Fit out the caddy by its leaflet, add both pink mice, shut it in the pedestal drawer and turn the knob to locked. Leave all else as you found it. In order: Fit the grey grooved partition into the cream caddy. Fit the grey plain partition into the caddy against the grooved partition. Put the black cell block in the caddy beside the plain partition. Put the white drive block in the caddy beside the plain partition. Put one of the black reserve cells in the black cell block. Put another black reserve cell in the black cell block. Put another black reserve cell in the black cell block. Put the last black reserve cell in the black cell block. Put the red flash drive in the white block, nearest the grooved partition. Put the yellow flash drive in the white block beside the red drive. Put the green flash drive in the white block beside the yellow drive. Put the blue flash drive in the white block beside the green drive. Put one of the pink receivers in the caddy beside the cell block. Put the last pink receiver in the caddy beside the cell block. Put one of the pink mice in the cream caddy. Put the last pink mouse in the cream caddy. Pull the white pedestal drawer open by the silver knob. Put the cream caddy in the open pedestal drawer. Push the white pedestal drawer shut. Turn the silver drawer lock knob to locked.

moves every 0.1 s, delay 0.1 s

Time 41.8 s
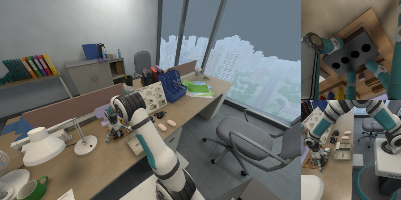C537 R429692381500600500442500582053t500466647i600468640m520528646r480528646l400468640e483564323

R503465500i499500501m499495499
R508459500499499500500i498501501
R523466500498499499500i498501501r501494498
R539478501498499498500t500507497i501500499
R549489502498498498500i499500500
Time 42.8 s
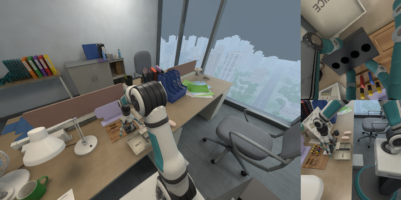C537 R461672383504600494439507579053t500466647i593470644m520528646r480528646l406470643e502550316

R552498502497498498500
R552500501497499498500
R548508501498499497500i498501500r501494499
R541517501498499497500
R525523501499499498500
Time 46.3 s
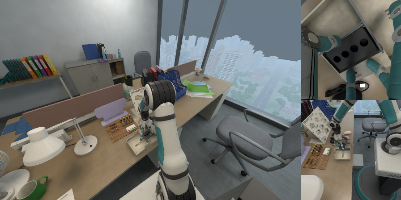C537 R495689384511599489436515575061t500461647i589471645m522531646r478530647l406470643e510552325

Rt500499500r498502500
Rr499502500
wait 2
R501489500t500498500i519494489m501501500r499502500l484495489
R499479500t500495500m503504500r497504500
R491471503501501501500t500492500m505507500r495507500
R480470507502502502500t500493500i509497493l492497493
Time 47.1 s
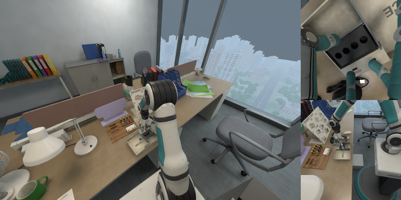C537 R495683384510599489436515576071t500456647i604466637m525535646r475535647l393466635e511550320

R468480512503502502500i506498494l495498495
R460493515503502503500
R456499517503503504500i504499496
R456500517504503504500i504499496
R457500516504503504500i504499496
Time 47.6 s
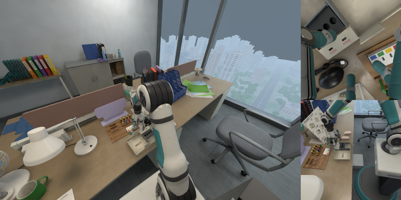C537 R477676391506600494439508579083t500451647i608465633m529540646r471540647l388463629e506551321

R459503515504503504500
R469515511503502503500
R481525507502501502500
R492526503
R498520501
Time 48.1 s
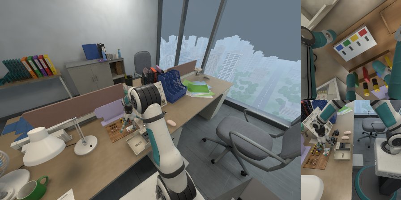C537 R458683398501600499442501582083t500451647i608465633m529540646r471540647l387463629e497559328

R501510500501500501500
hold
hold
hold
R501505499
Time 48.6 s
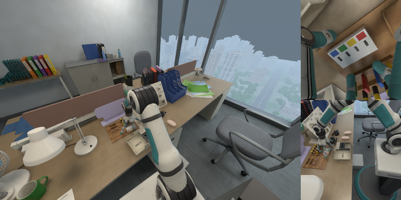C537 R457688399500600500443500582083t500451647i608465633m529540646r471540647l387463629e496561330

R500511498
R500513498
R501512499
R501507499
hold
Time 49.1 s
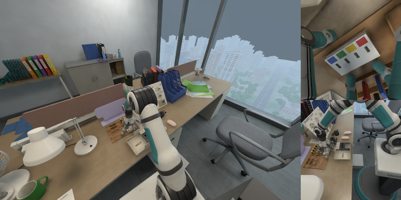C537 R457694398500600500443500582083t500451647i608465633m529540646r471540647l387463629e495564332

hold
hold
Rt500511502m495493500r505493500
hold
Rt500512501
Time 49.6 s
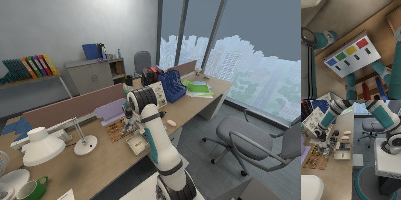C537 R457694398500600500442500582075t500456648i608465633m527537646r473537647l387463629e495564332

Rt500515499r503496500
Rt500512498m497496500r503495499
Rm496494500r504494498
Rt500504499m496493500r504493498
Rt500505499r505492498
Rt500507498m496493499r505491498
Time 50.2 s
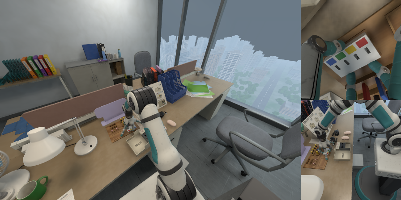C537 R457694398500600500442500582058t500471648i608465633m524533648r476533647l387463629e495564332

Rt500509497m497493498r504491498
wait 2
R502488499t500503498i501500500m501500498r499499499
R502475499t500505497m502501498
R503462498t500506496m503501498
R507458496t500508496m502498498r500497499
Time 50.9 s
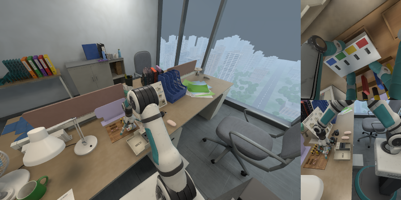C537 R457685398500600500442500582060t500473646i608465633m525536646r475535647l387463629e497559328

R522466488501499501500t500508497m501496500r500495500
R536479480503497502500t500508498m500492500r501492499
R545489476503497503500
R547496474503497502500
R547499474503497502500
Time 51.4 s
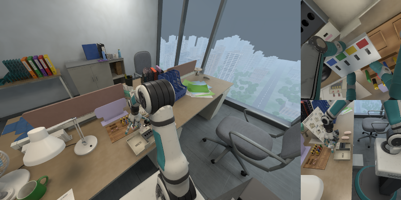C537 R473674389496600504440494580059t500473647i609465633m525534647r476535647l387463629e507548316

R547499474503497502500t500501500m497497500r501497500
R547498474503497502500t500502499m496496500r501496499
R547500473503497502500t500503499m495495500r501495499
R544508475503497502500t500505497m495494499r502494498
R538516479502498502500t500508497m496493498r503494498
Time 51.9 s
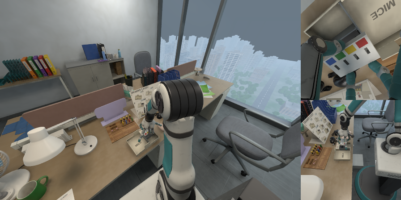C537 R500676374490599511435485575058t500471647i609465633m523534647r475533647l387463629e521539299

R524522487501499501500t500510496
R509523495
R502515499
Rt500503499m503499499r501500500
Rt500505499m505499499r501500501
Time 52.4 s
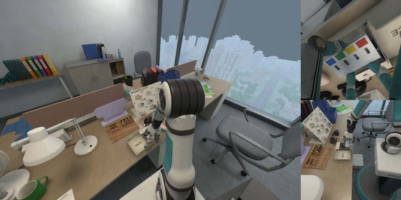C537 R507685370489599511435484574058t500472647i609465633m523534647r476534646l387463629e522541303

R500499499t500506499m506498498
R500500499t500508498m504497498r500497500
R501504499t500509497m502495498r499494499
R501507500t500509496m498494499r498491498
R500508500
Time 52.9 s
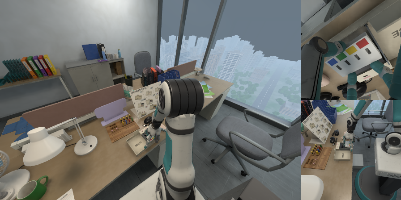C537 R507686370489599512434484574060t500473647i609465633m527535645r477536647l387463629e522541304

R500507499500499500500
R501505499t500500499m496497502r500497499
Rm496496502r501496499
Rt500502497r502495498
Rt500505497m496494500r503494498
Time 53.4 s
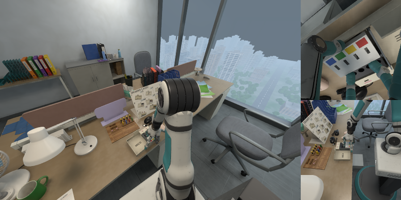C537 R507689370489599511434484573059t500471647i609465633m524534648r475534647l387463629e522542308

Rt500508497m497494498
Rt500497498m502502499r498502499
Rt500492498m505506499r495506499
R500499500t500492498m506507500r494506500
Rt500491500m505507500r495507500
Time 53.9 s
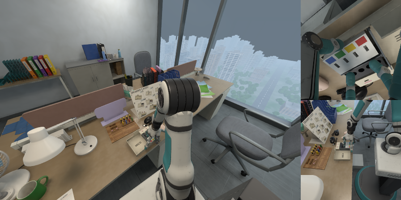C537 R507689370489599511434484573066t500466645i609465633m526536647r473536645l387463629e522542307

Rt500497502m502503500r499503501
Rt500501502m500500499
hold
hold
hold
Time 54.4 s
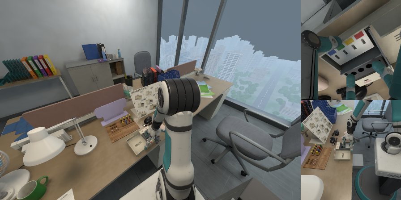C537 R507689370489599511434484573074t500463646i609465633m528540647r471540646l387463629e522542307

hold
R501489499t500503500i504498496m498497500r502498500
R499478501499501501500t500506500m496494500r504495500
R492471509499503500500t500509500m494491500r506492500
R483472519499506499500t500511500m494490500r507491500
R474482528498510499500t500505500m493490500r507491500
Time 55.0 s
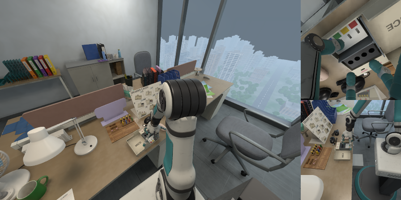C537 R503678375490599511438485577056t500472646i612463629m523532647r476533646l387463629e521540301

R468494534497512500500t500505500m493491500r507491500
R466500536498513500500t500503500m493491500r507490500
R466500536498513499500r507490500
R466499536498513499500m497495500r503496500
R466499536498513500500m497496500r503496500
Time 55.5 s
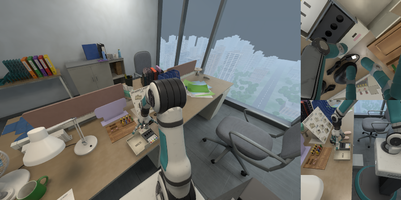C537 R484676394495600507458491590033t500478646i613463629m515520647r485520647l387463629e513547316

R467499536498512500500t500503499i499500501m498498499r501498499l501500501
R467499536498512499500t500506497i496501504m497496497r503496497l504501503
R466499536498513499500t500499500i501500500m499499500r500499500l500500501
R467499536498513500500t500498501i501500499m500500501r500500501l499500499
R467499535499513500500
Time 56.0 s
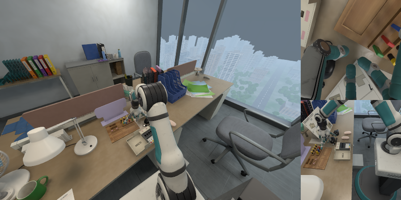C537 R465676414498600503481496598027t500479646i612464630m512517646r487518646l388464630e502561332

R467499535499513499500t500499501
R467500534498512499500i503499497
R470502533498511500500
R479509523499508500500
R489515512500504500500
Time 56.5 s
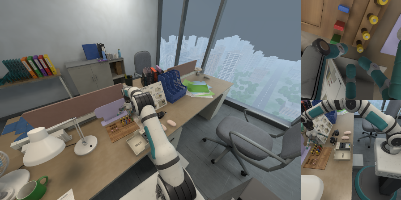C537 R450677430500600500502500600028t500478647i611464631m513518647r487518647l387463629e493578343

R496510505
R500502501
R501499499501500501500
hold
hold
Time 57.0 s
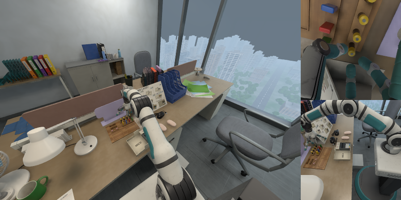C537 R448681432500600500504500600028t500478647i612464630m513518647r487518647l387463629e491584346

R501505501
R501510501
R501512501
R501510501
R501506500
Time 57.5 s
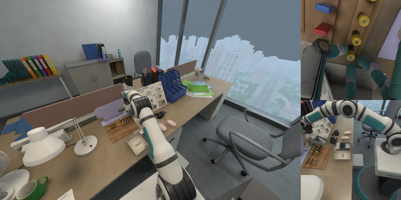C537 R448686433500600500504500600028t500478647i612464630m513518647r487518647l387463629e491587347

hold
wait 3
Rt500504500i501500499m498497500r502497500
Rt500505500m497495500r503496500
Rt500505500r503496500
Rt500505500m497495500r503495500
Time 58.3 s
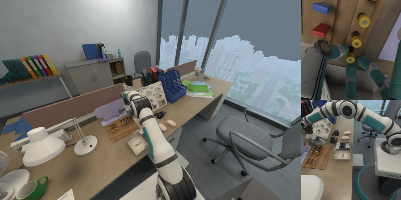C537 R448687433500600500504500600022t500482647i611464631m511515647r489516647l387463629e491587348

Rt500505500m496495500r503495500
Rt500505500m496495500r503495500
Rt500505499m496495499r504495499
Rt500502499m498498499r502498499
Rt500504497i500500499m497496497r503497497l502501503
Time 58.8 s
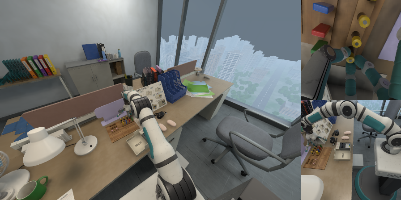C537 R448687433500600500504500600011t500487648i611464631m508510648r491511648l387463629e491587348

Ri498500501l504501504
Ri498501502r502498498l505502505
Ri499500500m498497498l506502505
hold
hold
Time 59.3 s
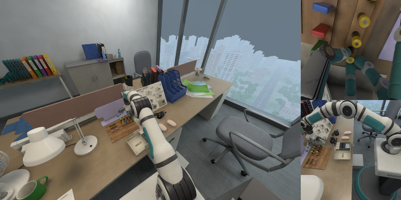C537 R448687433500600500504500600011t500487647i606466635m507510647r491511647l393465634e491587348

R501487499i496501503l504501503
R501474499
R504463496500499500500
R509459490500498500500
R518469477500496500500
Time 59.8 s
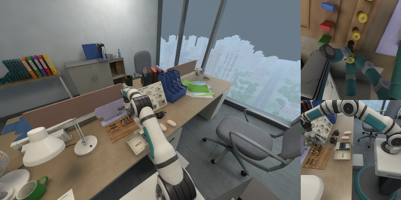C537 R449675432500600500503500600011t500487647i603466638m508510647r492511647l397467638e493579343

R527484465500494500500
R531494460500493500500
R532497458499492500500
R533499458499492499500
R534499458499492499500
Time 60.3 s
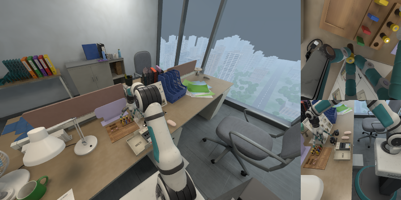C537 R462669414500600501492499600011t500487647i602467638m508510647r492511647l398467638e501561331

R533499457499492500500
R533499457500492500500
R534499457500492500500
R533500458499493500500
R530509462499494499500
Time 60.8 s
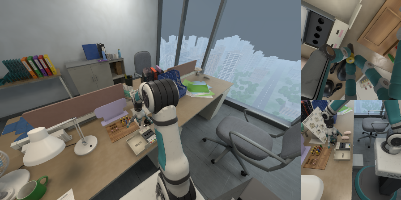C537 R480669391499600501476499597011t500487647i602467638m508510647r492511647l398467638e511546314

R526519467499494499500
R516525479499496500500
R506524492
R501515499
R501505500
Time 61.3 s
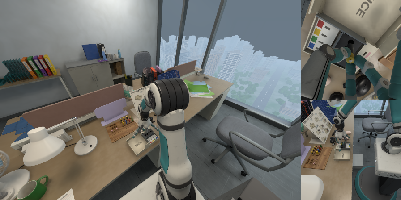C537 R491679378500600500468500595011t500487647i602467638m508510647r492511647l398467638e514544310

hold
hold
hold
R500500499501500500500
R500502499502500501500
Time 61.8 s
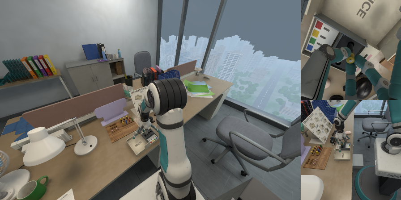C537 R491680378500600500468500595011t500487647i602467638m508510647r492511647l398467638e514544311

R501502499502500501500
R501502499
Rr501497498l501500500
R501502499
R501503499
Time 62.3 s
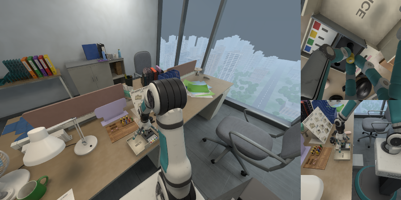C537 R490682377499600502468498595011t500487647i602467638m508510647r491511647l398467638e514544311

R501503499
hold
hold
hold
R501497499
